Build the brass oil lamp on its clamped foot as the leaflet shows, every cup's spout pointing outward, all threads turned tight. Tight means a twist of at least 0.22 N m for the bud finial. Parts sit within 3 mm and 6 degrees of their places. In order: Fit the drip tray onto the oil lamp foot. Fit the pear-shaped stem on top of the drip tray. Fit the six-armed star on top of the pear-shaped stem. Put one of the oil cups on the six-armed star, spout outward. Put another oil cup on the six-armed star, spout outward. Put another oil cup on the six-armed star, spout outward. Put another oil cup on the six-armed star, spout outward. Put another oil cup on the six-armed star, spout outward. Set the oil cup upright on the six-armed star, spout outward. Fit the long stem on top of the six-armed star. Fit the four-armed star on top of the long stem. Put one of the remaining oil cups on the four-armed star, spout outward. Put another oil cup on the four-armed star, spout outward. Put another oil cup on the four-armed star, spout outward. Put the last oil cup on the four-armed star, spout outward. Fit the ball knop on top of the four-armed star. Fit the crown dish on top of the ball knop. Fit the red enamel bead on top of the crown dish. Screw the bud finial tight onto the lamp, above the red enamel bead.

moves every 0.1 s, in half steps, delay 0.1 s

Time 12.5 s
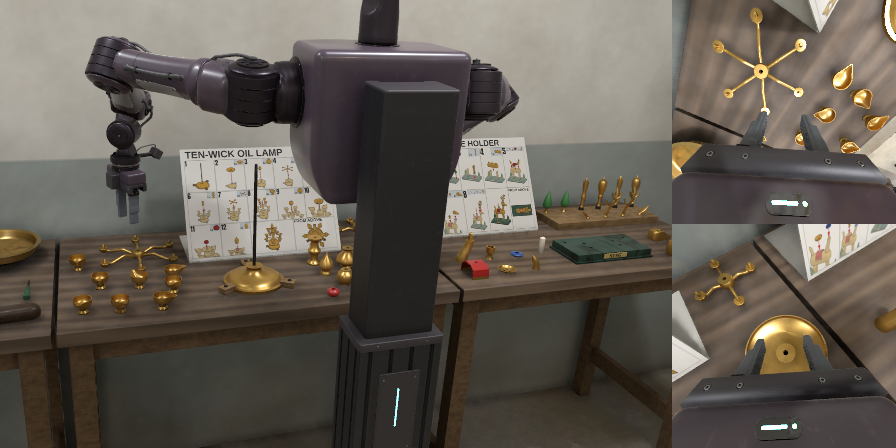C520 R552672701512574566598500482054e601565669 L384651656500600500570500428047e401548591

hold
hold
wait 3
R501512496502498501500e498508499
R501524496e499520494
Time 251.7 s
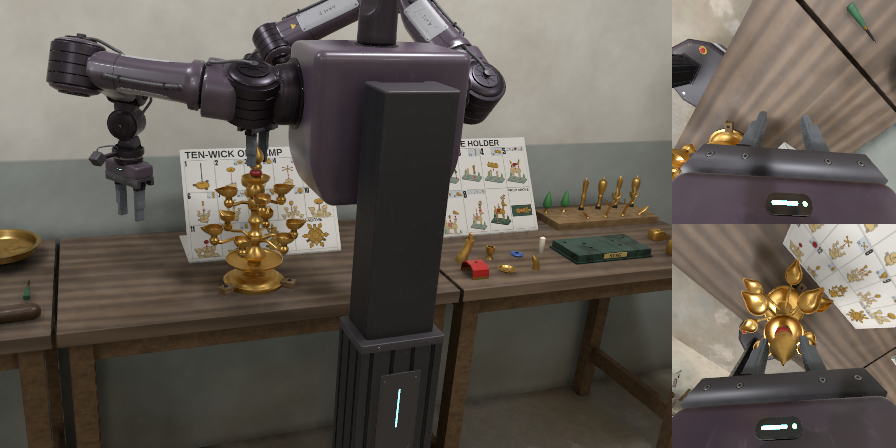C520 R463608648499600500527500596044e535505642 L394639628500600499419500558048e395544559

R503500500502392501500e496504499
R503498500500392500500e494506501
R504498498500392500500e494506501
R504500498502392501500e494506501
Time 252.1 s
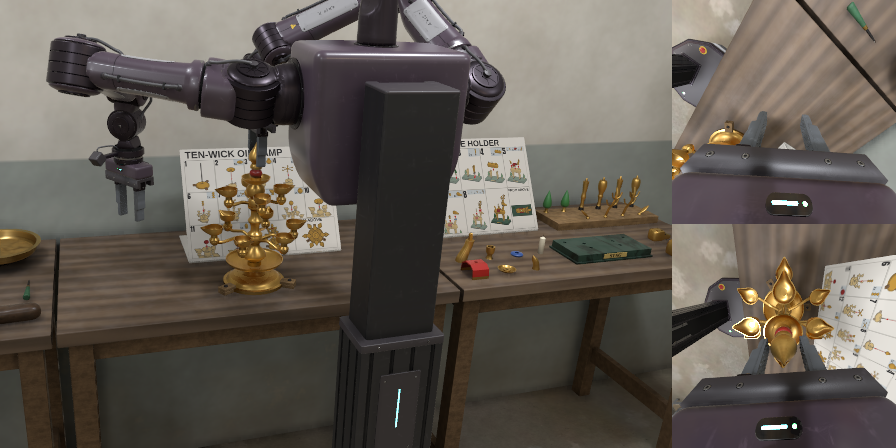C520 R463608648499600500447500585044e535505642 L394639628500600499419500558048e395544559

R503498500503392500500e494504498
R503498500501400498487e492504497
R502498497500438500500
hold
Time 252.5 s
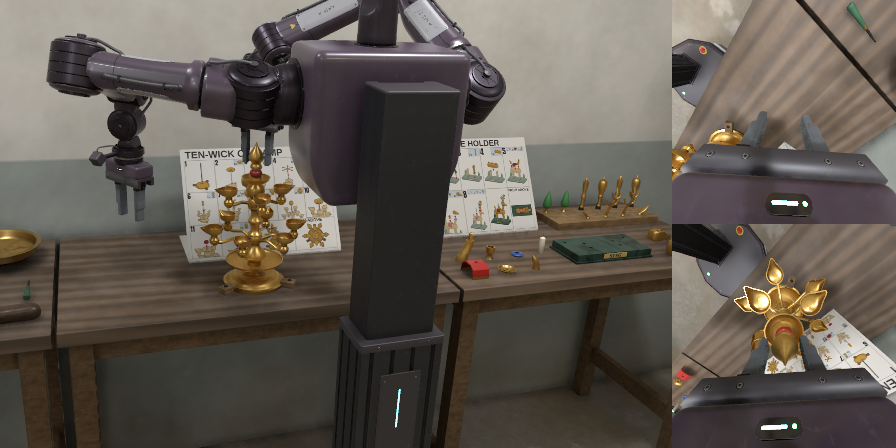C520 R463608648500600500402499520044e535505642 L394639628500600499419500558048e395544559

R503500500500498500500
hold
R506500499
hold
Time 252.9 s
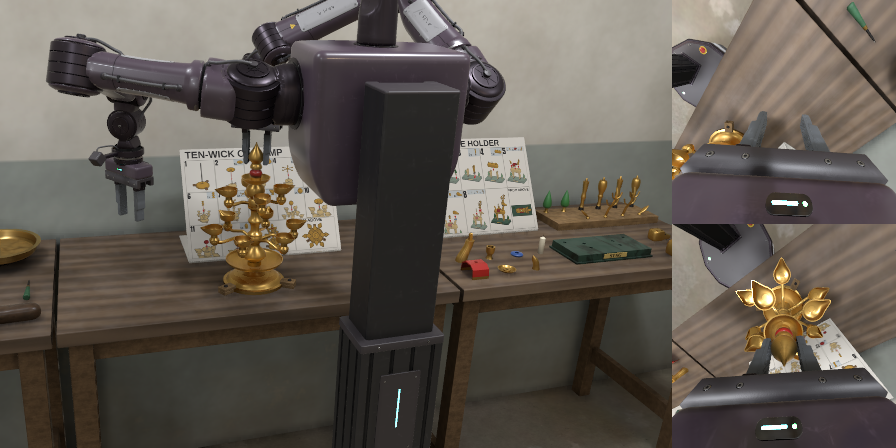C520 R462608648499600500401499511035e535505642 L394639628500600500419500558048e395544559

R506500499500500500494
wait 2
R506500499500546500500
R506500499500594500500
R506500499500610500500
R506500499499610502500
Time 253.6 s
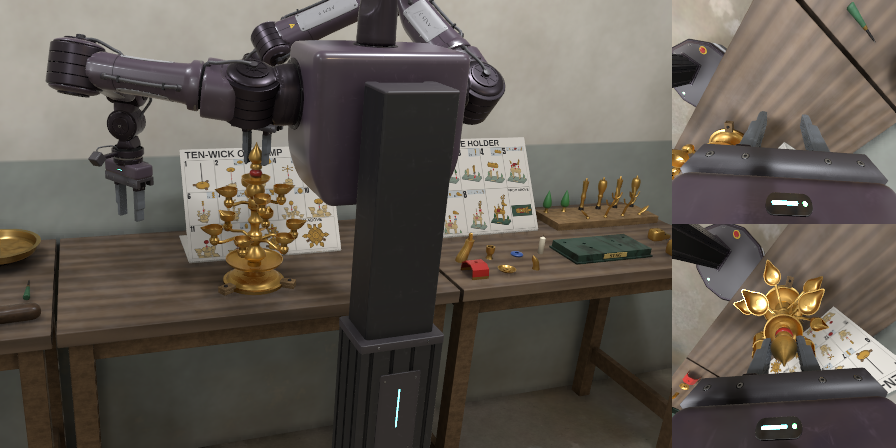C520 R462608648499600501410499544035e535507645 L394639628500600499419500558048e395544559

R506500499499610502500
R506500499499610502500
R506500499499610502500
R506500499498610499500
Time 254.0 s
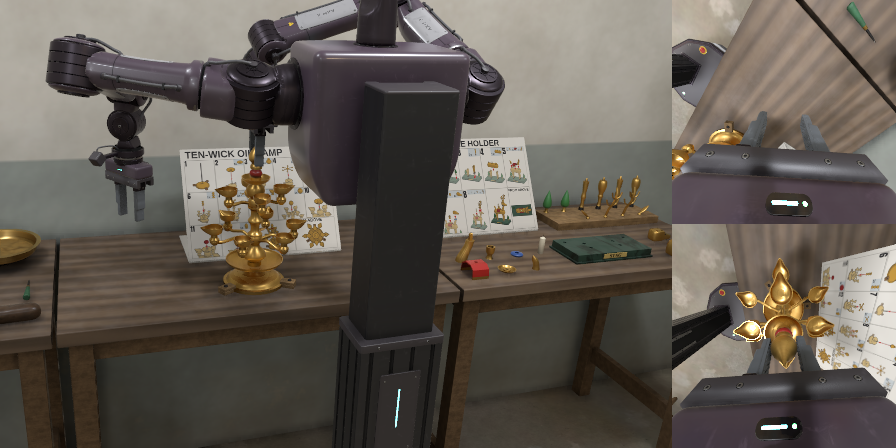C520 R462608648499600501473499596035e536514651 L394639628500600499419500558048e395544559

R506500499498610499500e492526511
R506500499499608502500e494514505
R506500499499608502500e497504500
R506500499497610500500e494508501
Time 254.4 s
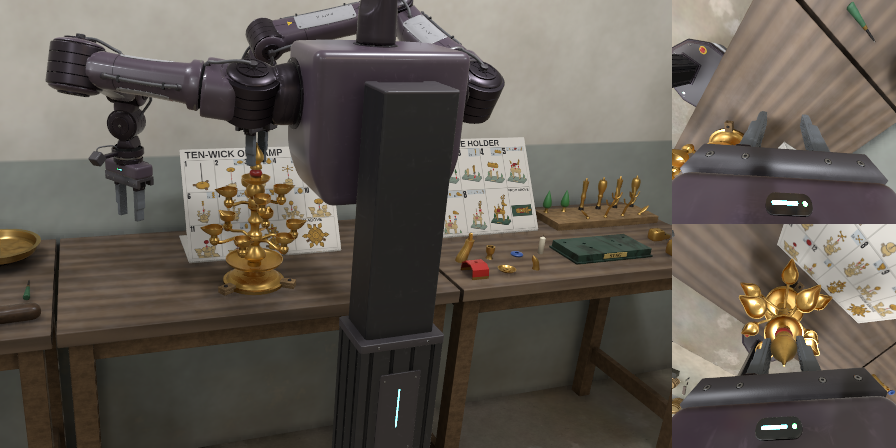C520 R462608648499600501553500585035e536518654 L394639628500600500419500558048e395544559

R506500499497610500500e494504498
R506500499500610500500e494500495
R506500499500610500500e494504498
R506500499500610500500e495502496
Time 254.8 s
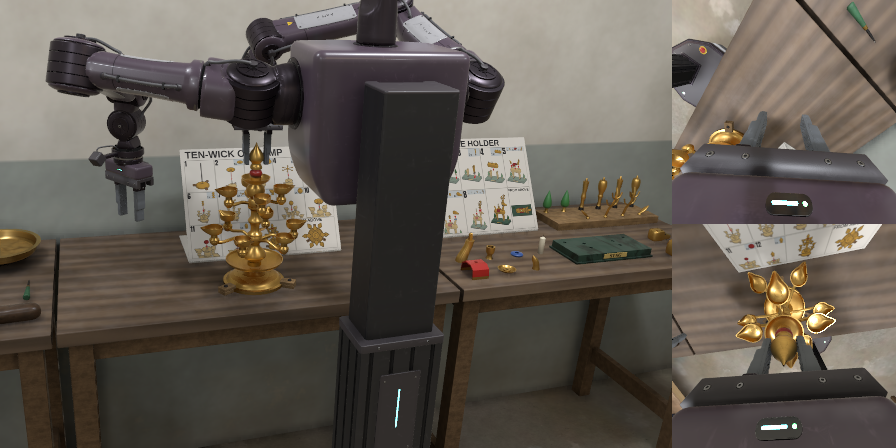C520 R462608648499600500599501517035e536519654 L394639628500600499419500558048e395544559

R506500499499608502500e494504498
R506500499499608502500e494504498
R506500499500610500500e494500495
R506500499500610500500e492504497
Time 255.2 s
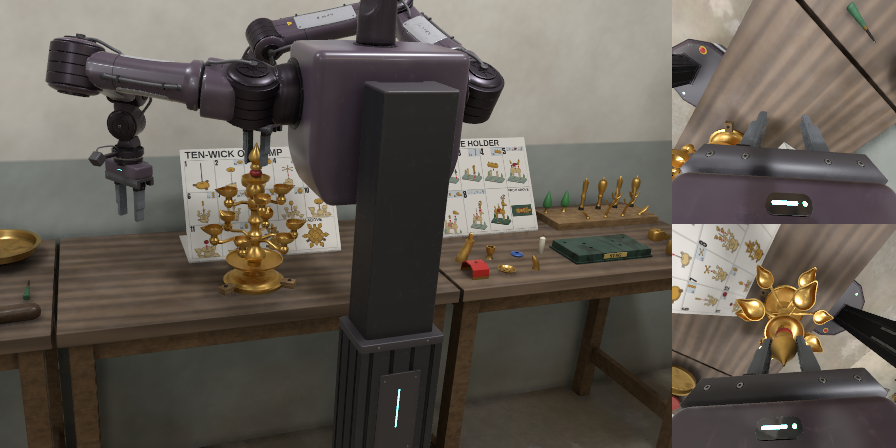C520 R462608648499600500579501438035e536519654 L394639628500600499419500558048e395544559

R506500499500610500500e494504498
R506500499499610502500e495500496
R506500499499608502500e495500496
R506500499500608500500e494504498
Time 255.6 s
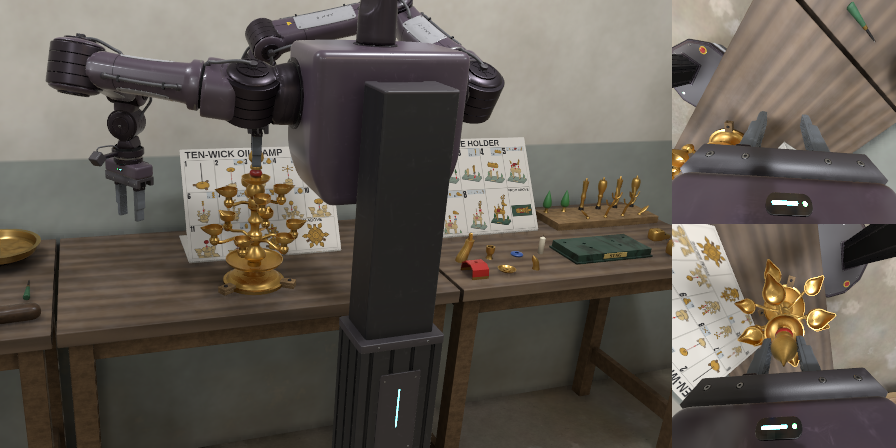C520 R462608648499600500507500400035e536519654 L394639628500600499419500558048e395544559

R506500499498608499500
R506500499497602500510e494522508
R506500499499564502500
hold
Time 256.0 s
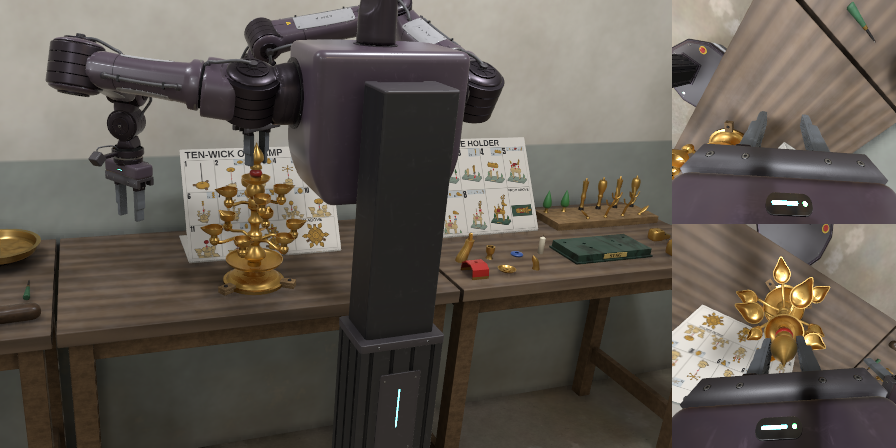C520 R462608648500600500432500426035e535521655 L394639628500600499419500558048e395544559

hold
hold
hold
R501498498500500500500
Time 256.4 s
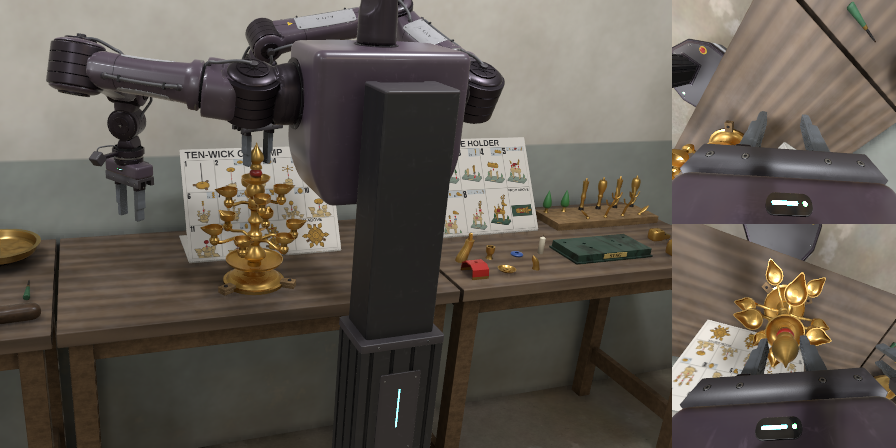C520 R463609648499600500426500433045e536522656 L394639628500600499419500558048e395544559

hold
hold
hold
R504498498
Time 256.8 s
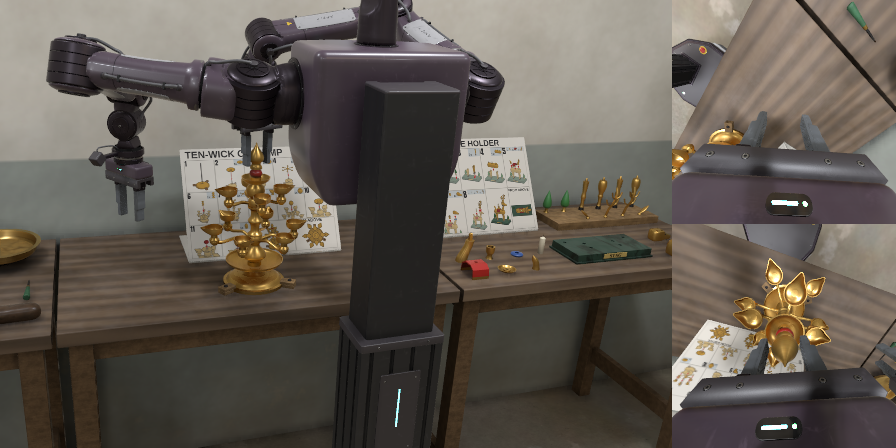C520 R462609648500600500425500433045e535522656 L394639628500600500419500558048e395544559

R504498498500492500500
R504498498500454500500
R502498497500412500500
R502498497500394500500e496474482
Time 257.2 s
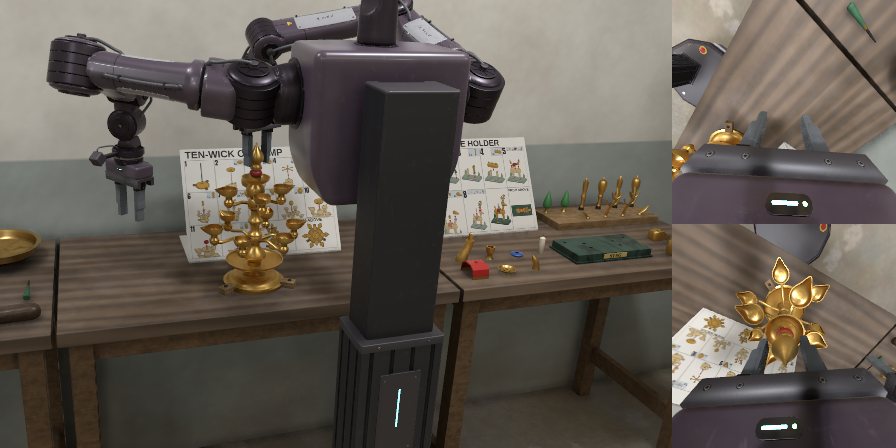C520 R462608648500600500444500417045e535521655 L394639628500600499419500558048e395544559

R504498498502392501500
R504500498502392501500
R504500498500392500500e493472473
R503498500501390498500
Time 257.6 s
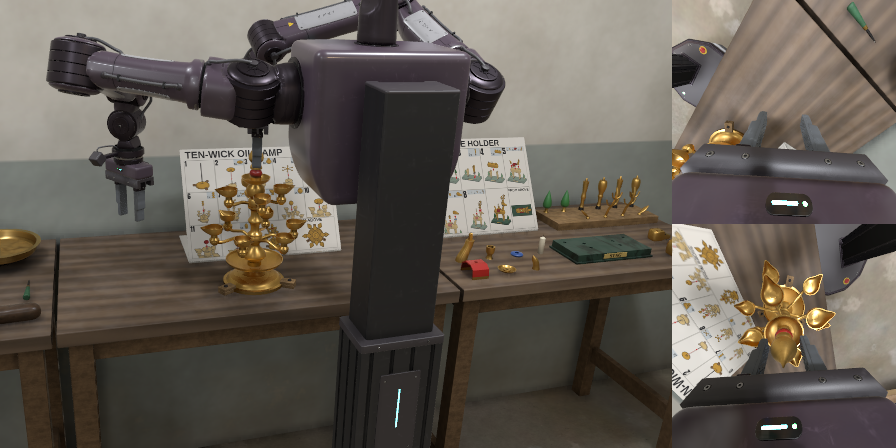C520 R462609648499600500523500403045e536515652 L394639628500600499419500558048e395544559

R504498498503390500500
R504498498500392500500
R504498501500392500500e494474471
R504498498500392500500e493480475
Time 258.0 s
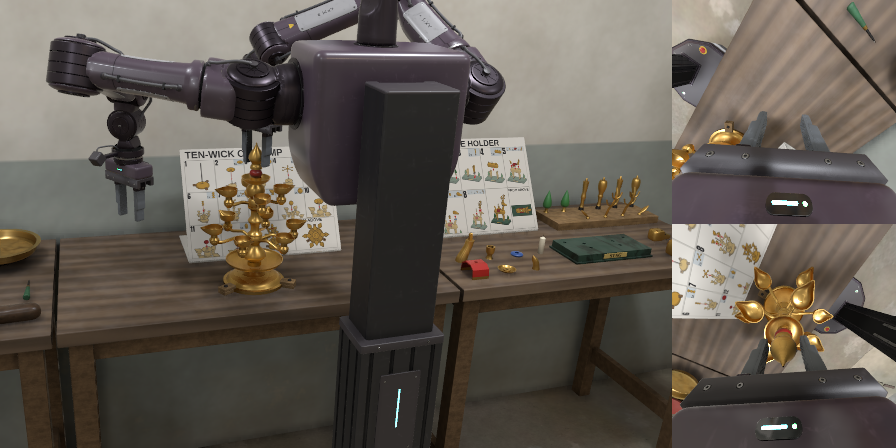C520 R462608648500600500588500452045e535508646 L394639628500600499419500558048e395544559

R504498498502392501500e495492486
R504500498502392501500e497502498
R503500500500392500500e496504499
R503498500500392500500e494504501
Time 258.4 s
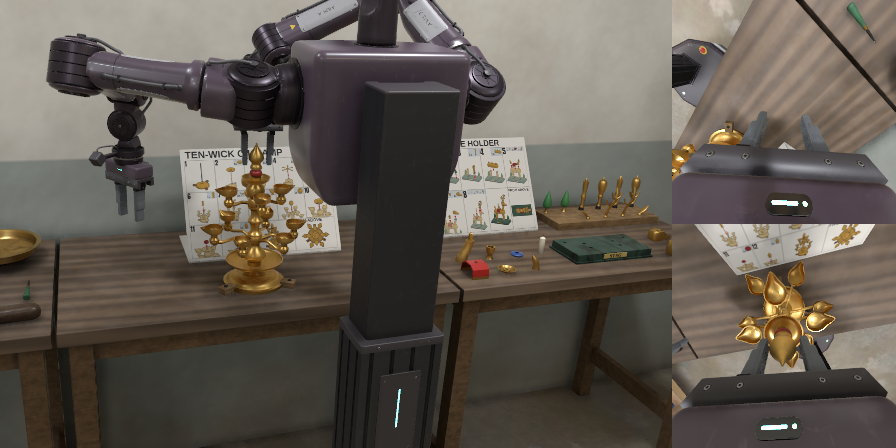C520 R463608648499600500594500533045e535505642 L394639628500600499419500558048e395544559

R503498500502392501500e496506502
R504498498502390501500e496504499
R504498498500390500500e494502495
R503498500501392498500e494502498
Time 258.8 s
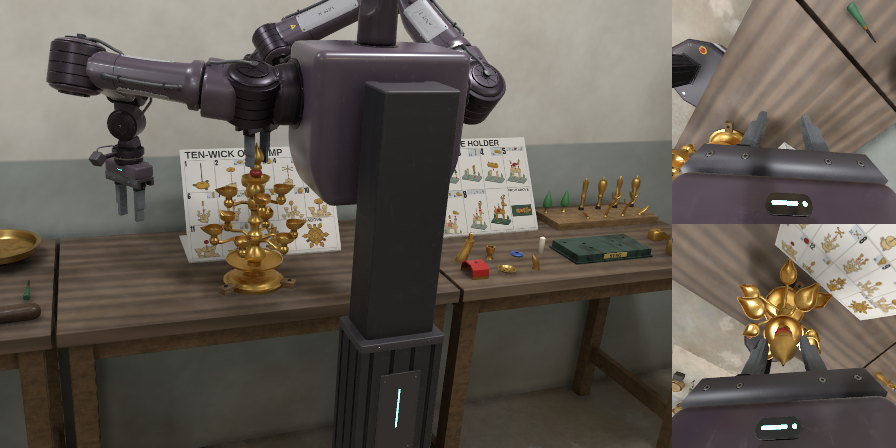C520 R463608648499600500539500592045e535505643 L394639628500600499419500558048e395544559

R503500500503392500500e494504498
R503500500500392500500e496504499
R503498500500392500500e496506502
R503498500500390500500e494504501
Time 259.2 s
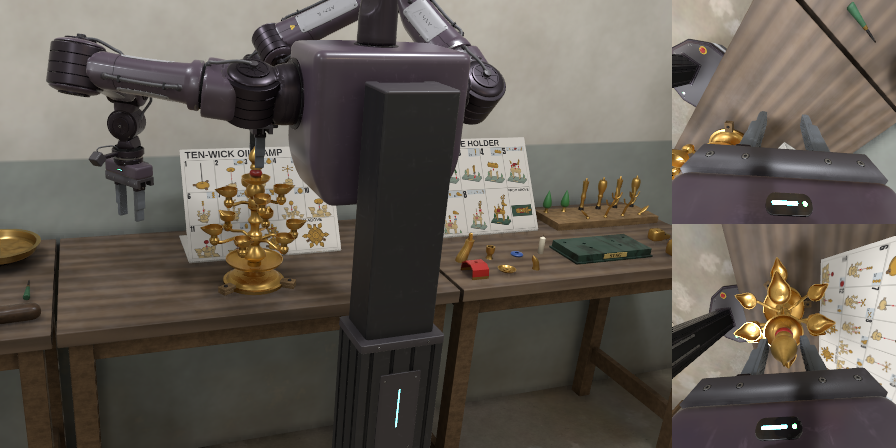C520 R463609648500600500458500591045e535505642 L394639628500600499419500558048e395544559

R504498498500390500500e494504501
R504498498502392501500e495508504
R503498500502400501486e494504498
R503500500500436500500
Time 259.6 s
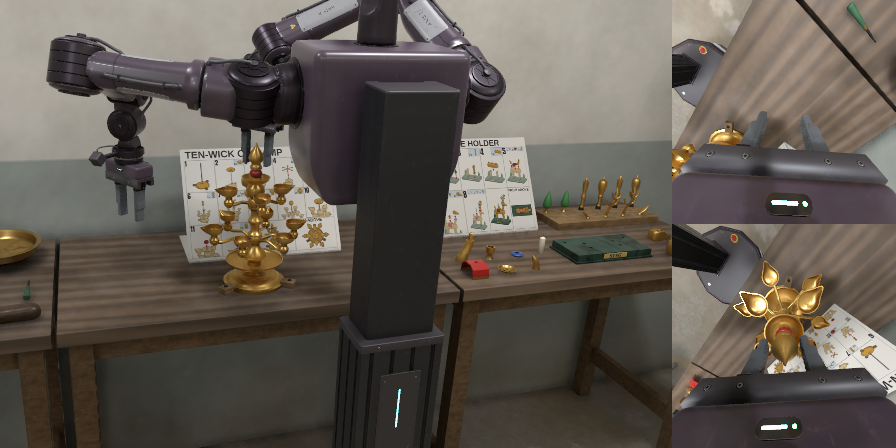C520 R463608648499600500405499531045e535505643 L394639628500600499419500558048e395544559

hold
hold
hold
hold
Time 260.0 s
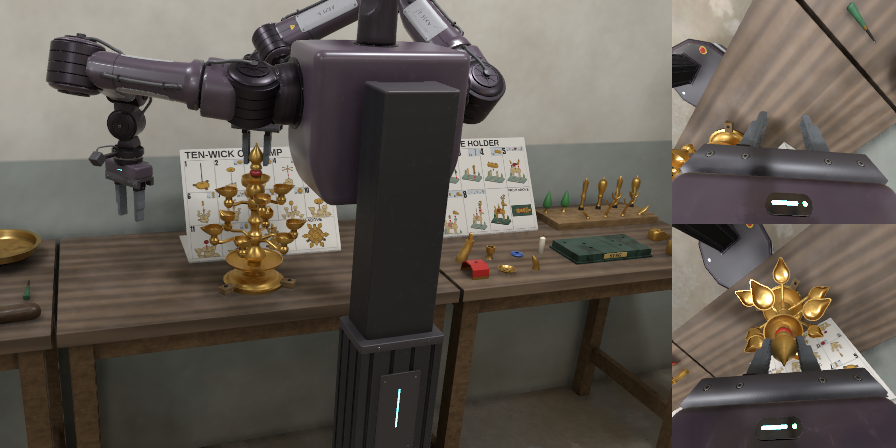C520 R462609648499600500401499512035e535505642 L394639628500600499419500558048e395544559

hold
R505498496500500500495
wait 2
R505498496500546500500
R505498496500592500500
R505498496500608500500
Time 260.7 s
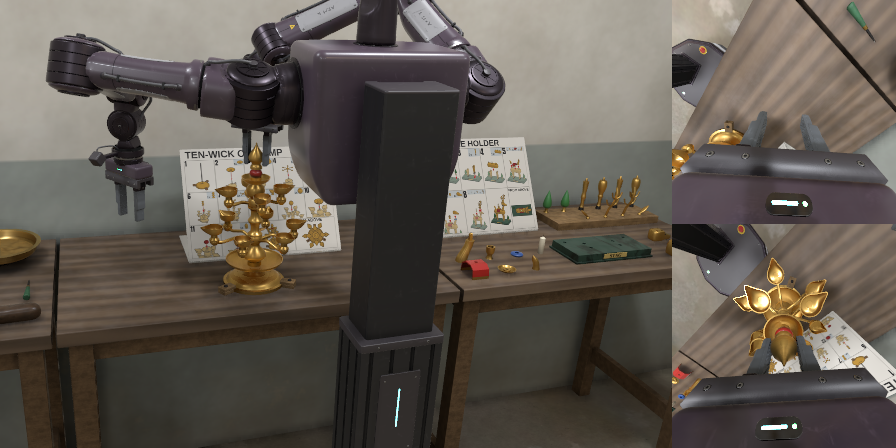C520 R462609648499600500407499535035e535506643 L394639628500600499419500558048e395544559

R504498498499612502500
R504498498499612502500
R504498498499610502500
R504498498497608500500
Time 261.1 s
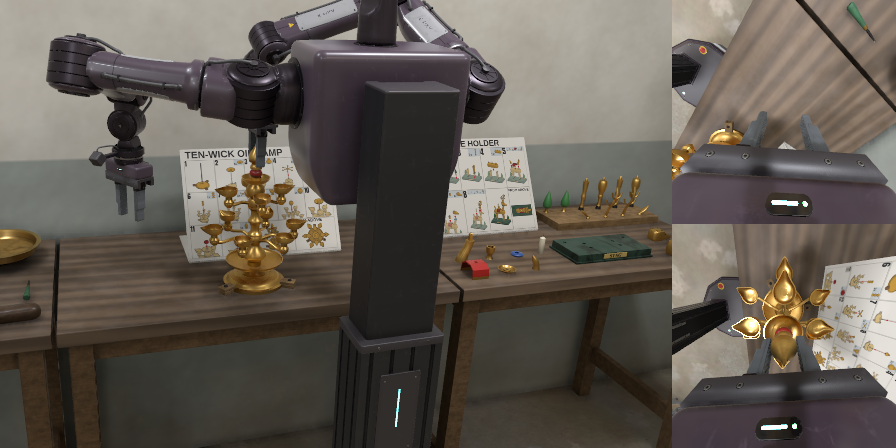C520 R463609648499600501464499593035e536512649 L394639628500600500419500558048e395544559

R504498498497608500500
R503498500499610502500
R503498500499610502500e495516506
R503498500499610502500e495500496
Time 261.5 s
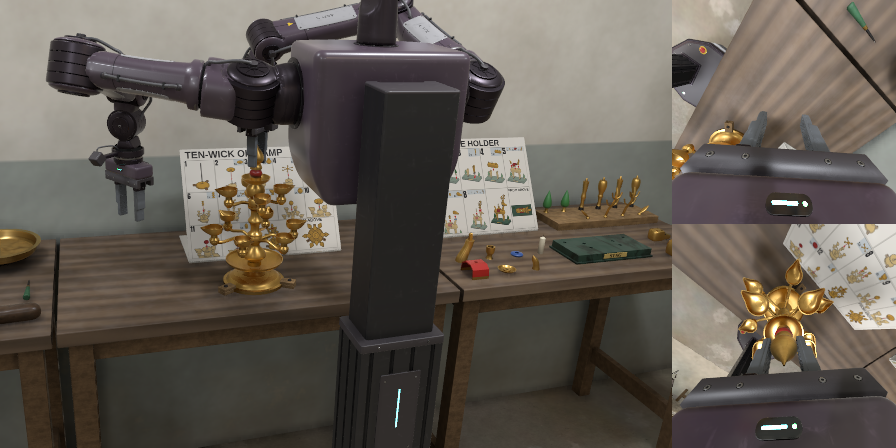C520 R463609648499600501545500589035e536519654 L394639628500600500419500558048e395544559

R503498500499610502500e495502496
R504498501499608502500e495502496
R504498501499608502500e496504499
R504498501499610502500e496502499
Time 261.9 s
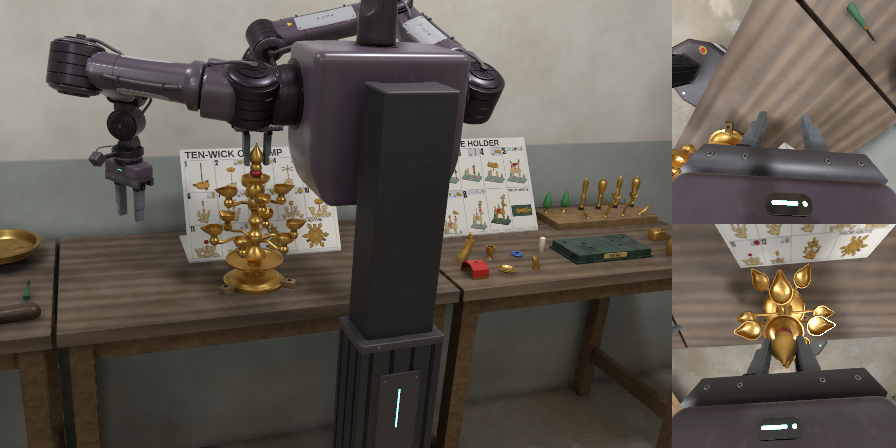C520 R462609648500600500596500527035e536519654 L394639628500600499419500558048e395544559

R504498501499610502500e495498496
R504498501499610502500e497500498
R506498502500610500500e494504498
R506498502500608500500e494504498
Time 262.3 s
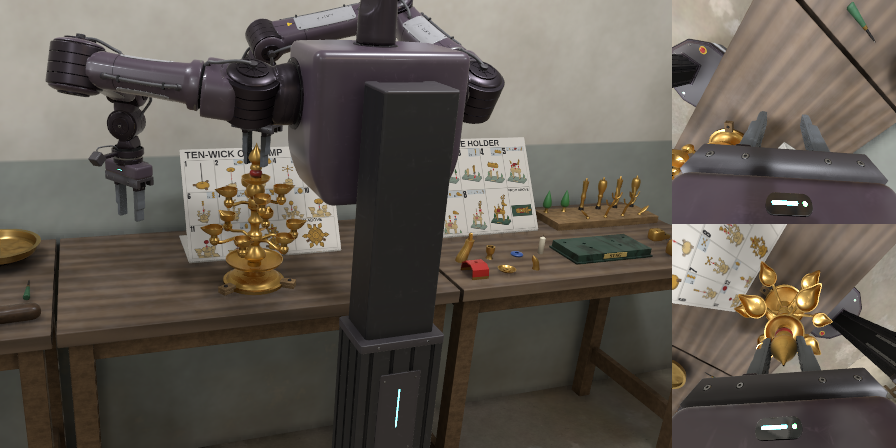C520 R462609648499600500584501446035e536519654 L394639628500600499419500558048e395544559

R506498502500608500500e495500496
R507498500500610500500e494500495
R507498500500610500500e494500495
R507498500500610500500e494504498
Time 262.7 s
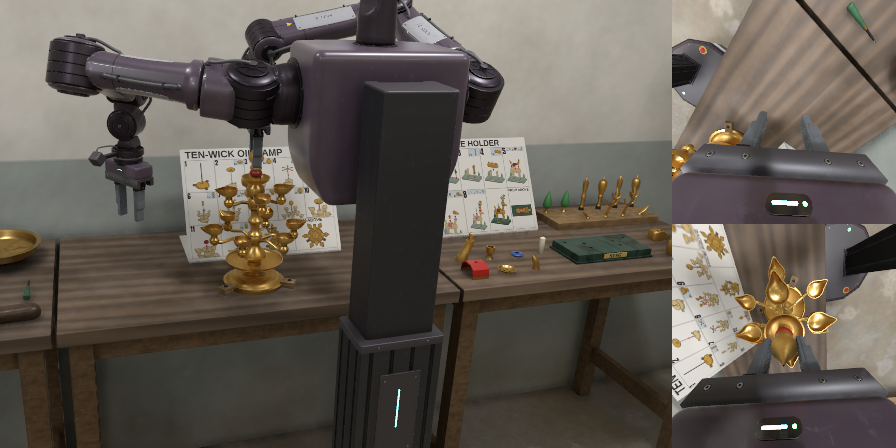C520 R462609648499600501516501401035e535519654 L394639628500600499419500558048e395544559

R507498500499610502500e495500496
R507498500499610502500
R508498499497600500510e494520508
R507498497497562500500
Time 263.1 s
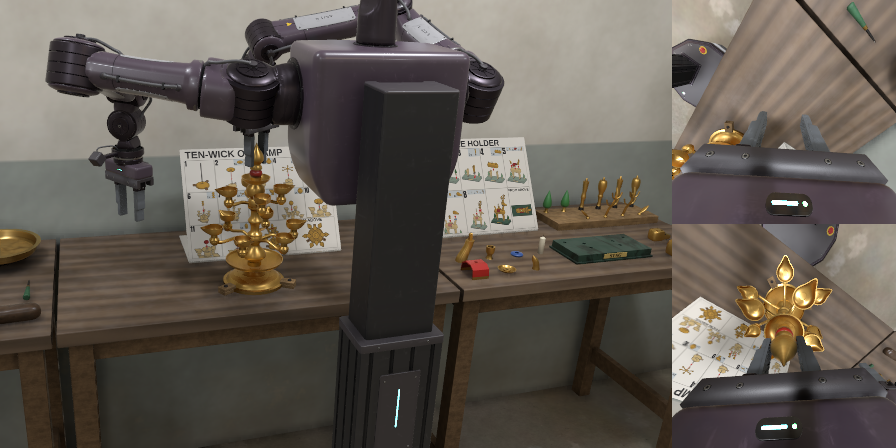C520 R462609648499600501438500422035e535520655 L394639628500600499419500558048e395544559

R507498497500522500500
hold
hold
hold
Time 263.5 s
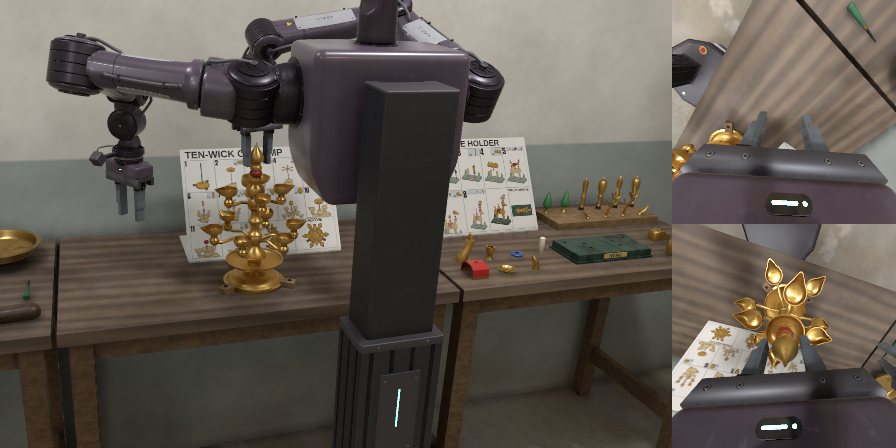C520 R463609648500600501424500435045e535522656 L394639628500600499419500558048e395544559

hold
hold
hold
R504498498500454500500
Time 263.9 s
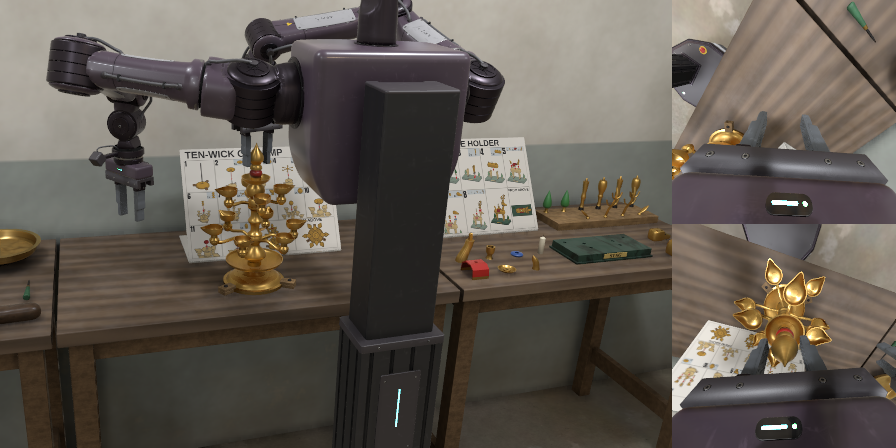C520 R462609648500600501425500434045e535522656 L394639628500600499419500558048e395544559

R504498498500408500500
R504500498500392500500e495474479
R502498497500390500500
R502498497500390500500
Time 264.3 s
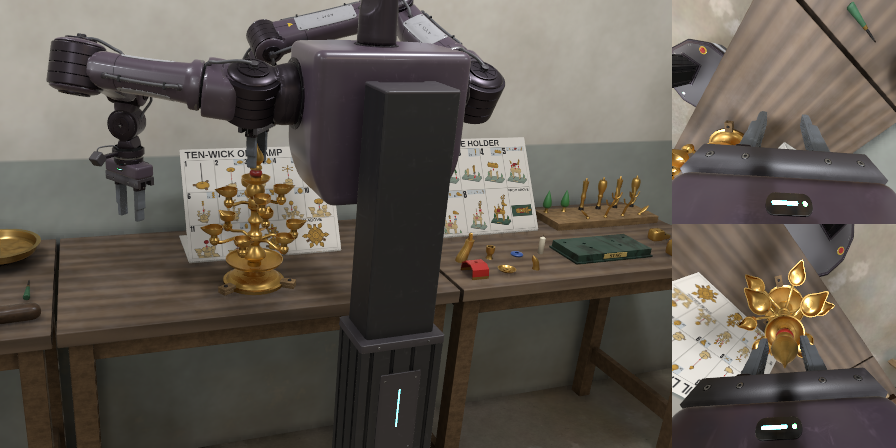C520 R463609648499600500481500402045e535518653 L394639628500600499419500558048e395544559

R504498498500390500500e493472475
R506500499502392501500
R504498498502392501500
R504498498501392498500e491474469
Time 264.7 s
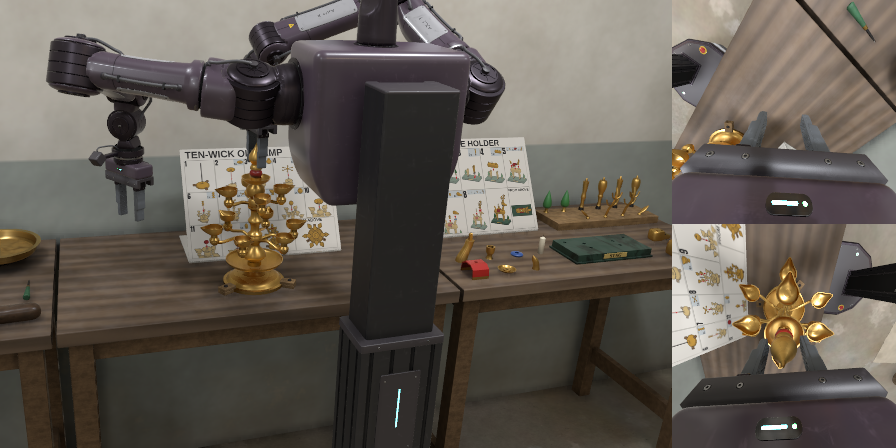C520 R463609648499600500560501420045e535511649 L394639628500600499419500558048e395544559

R503498500501392498500
R504498498500392500500
R504500498500392500500e497496493
R503500500502392501500e497502500
